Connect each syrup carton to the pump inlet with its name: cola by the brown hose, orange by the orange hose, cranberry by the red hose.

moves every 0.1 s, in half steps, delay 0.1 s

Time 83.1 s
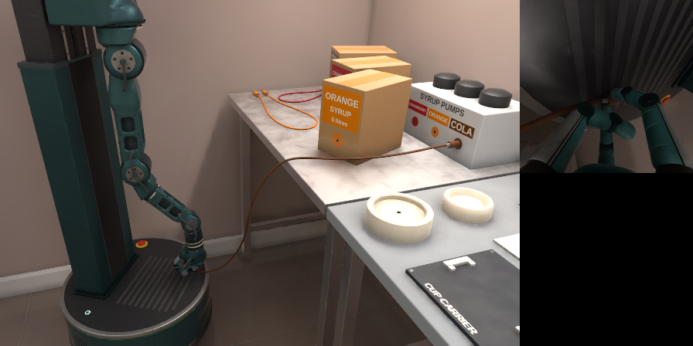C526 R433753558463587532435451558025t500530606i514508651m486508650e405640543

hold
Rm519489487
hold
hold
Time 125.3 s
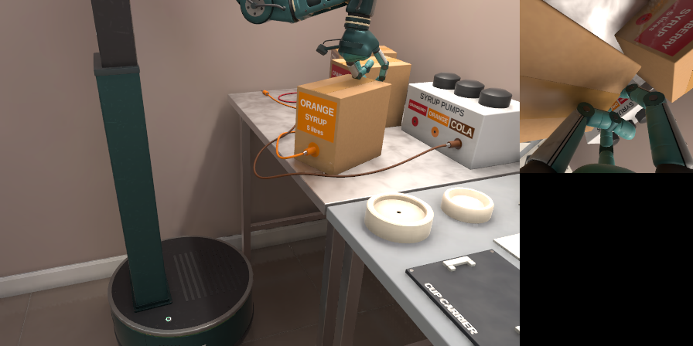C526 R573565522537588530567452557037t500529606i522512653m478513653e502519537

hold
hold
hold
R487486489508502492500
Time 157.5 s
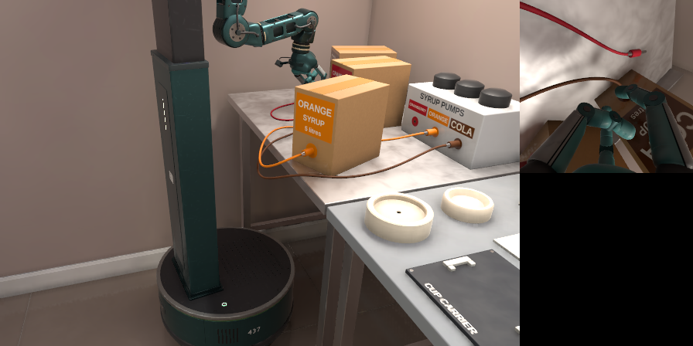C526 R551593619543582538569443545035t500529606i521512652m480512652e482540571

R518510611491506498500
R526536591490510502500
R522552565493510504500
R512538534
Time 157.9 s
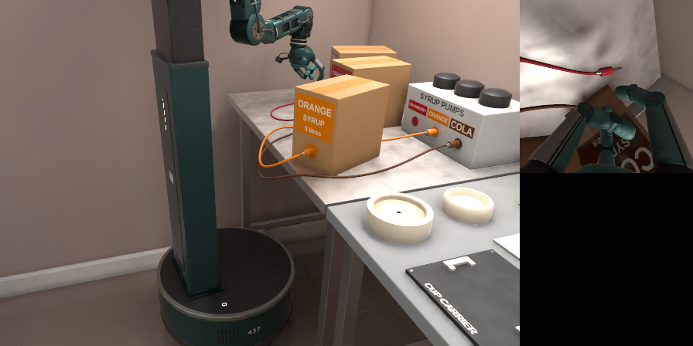C526 R553595641546583532568444547035t500529606i521512652m479512653e495539582

R504514509500502500500
hold
R497498497
R500500500500498500500
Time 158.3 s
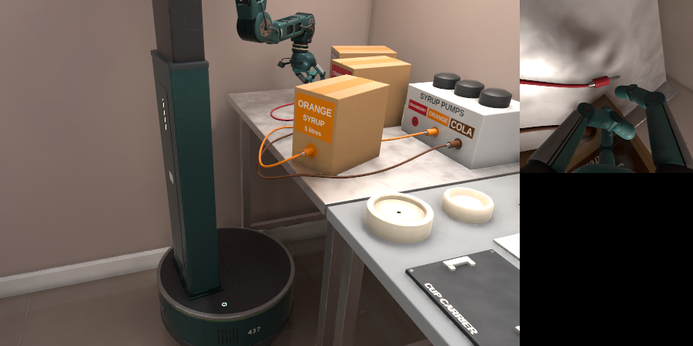C526 R555600645546584529570445546035t500529606i521512652m480512653e498539586

R500510500500486500500
R500520498500472502500
R499532494500468502500
R499540494500474500500
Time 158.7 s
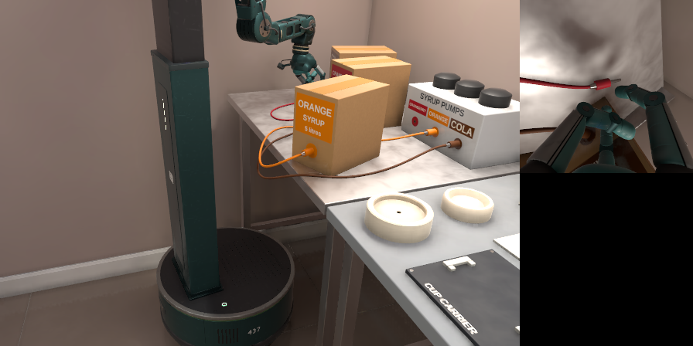C526 R555602645542584534565446553035t500529606i521512652m480512653e498539586

R497540497500484500500
R500534500
R500520502
hold
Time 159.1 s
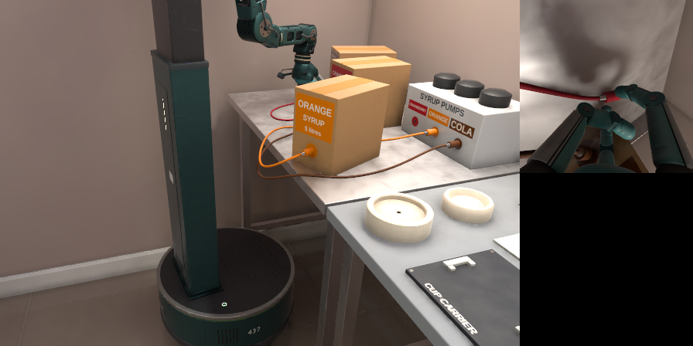C526 R554610645537584539558446561035t500529606i521512652m480512653e499539586

hold
hold
hold
Ri491495500m508495500
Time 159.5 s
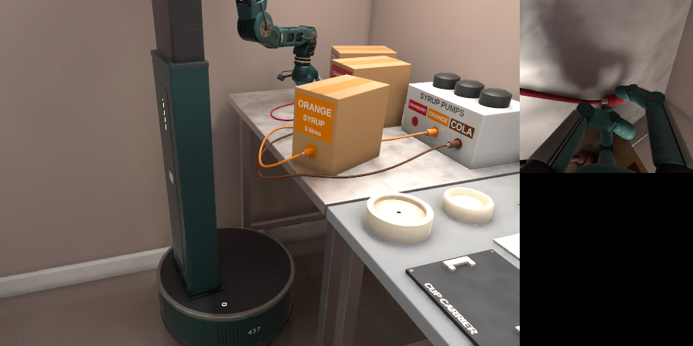C526 R554611645537584539558446561035t500529606i521512652m480512653e499539586

Ri481489491m520489490
Ri480488488m520488488
Ri480488487m520488487
Rm520489487
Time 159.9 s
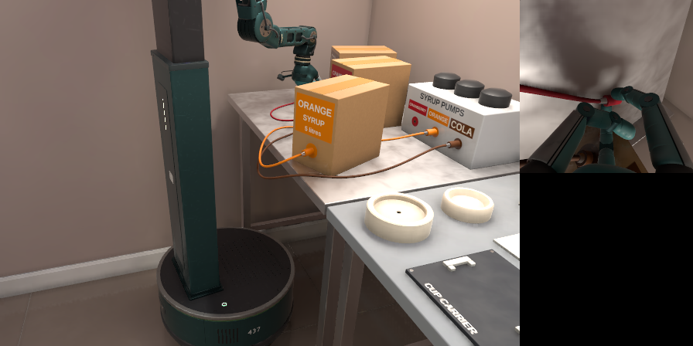C526 R554611645537584539558446561025t500529606i515509651m486508651e499539586

Ri480489487
hold
Rm519489487
hold
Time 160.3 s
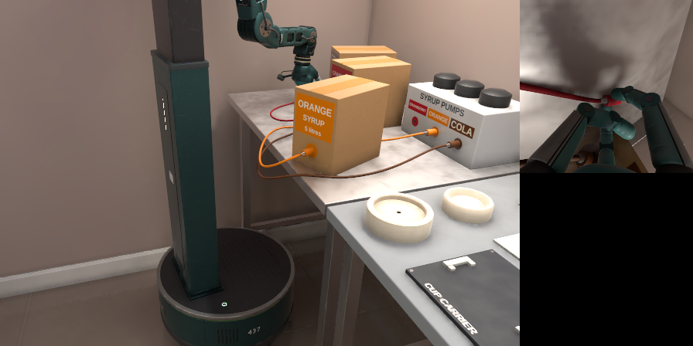C526 R554611645537584539558446561025t500529606i515509651m487508651e499539586

hold
R500468498
R498436492502500500500
R489416472507500496500
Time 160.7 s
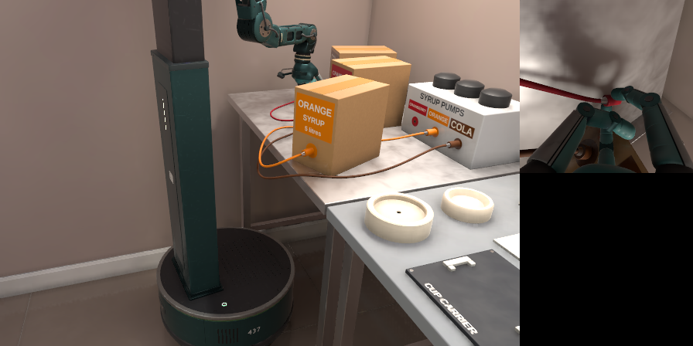C526 R554606645537584539558446560025t500529606i515509651m487508650e498539585

R480414449513500495500
R476414432517498494500
R476418424521498493500
R483420420520498491500
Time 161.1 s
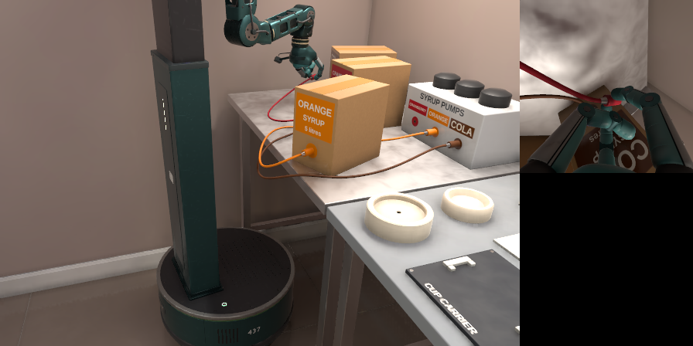C526 R551588634540579548556438555025t500529606i515509651m487508650e489540576

R494422421520500487500
R508426420519500485500
R519428417517502484500
R526434412514504480500
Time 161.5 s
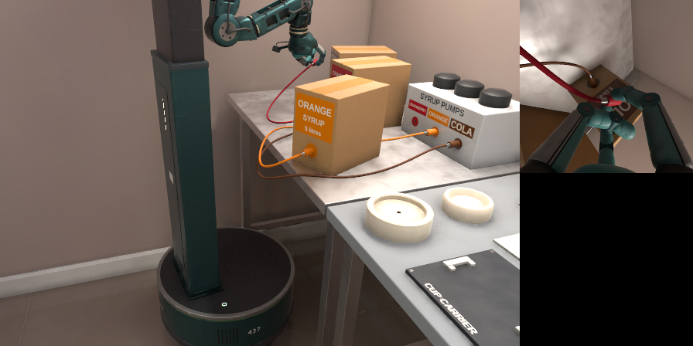C526 R550572618545567558550426546025t500529606i515509651m487507650e475539569

R527442407509508479500
R524450402507512478500
R517458397503516479500
R508466393502520481500
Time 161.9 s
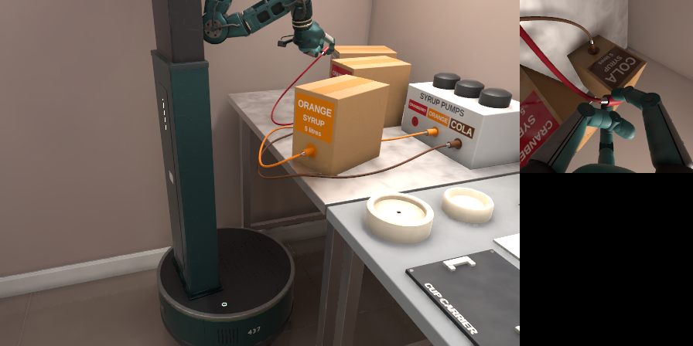C526 R556560598558556560541417538025t500529606i515509651m487507650e469538576

R499474393500526484500
R493484393497532488500
R491490393494538491500
R497496392491540496500
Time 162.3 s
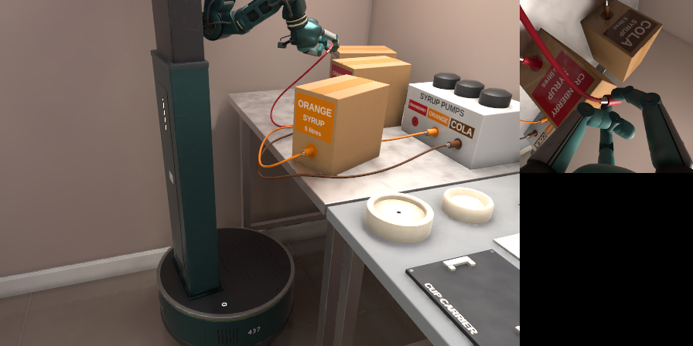C526 R556555576573549547539413531025t500529606i515509651m487507650e470537587

R510502393488538503500
R531506398489534507500
R554506407491532506500
R578504422493528506500
